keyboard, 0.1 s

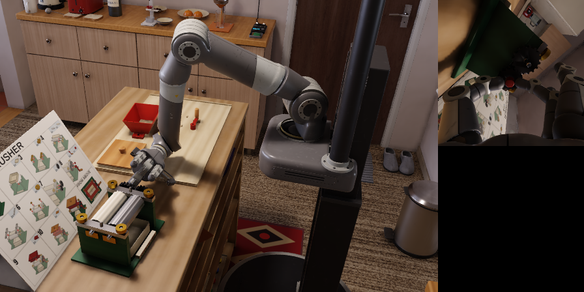R -229 776 991, -30 -1 -95, 53 -83 -16, 20, tips 0 -25 157, 30 95 176, 0 18 161, -30 94 176. Base. Camera 877, 2 53 85, 100 -4 0

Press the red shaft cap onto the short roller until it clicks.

> x1 thumb 0 1 0 index 0 7 -4 ring 0 7 -4
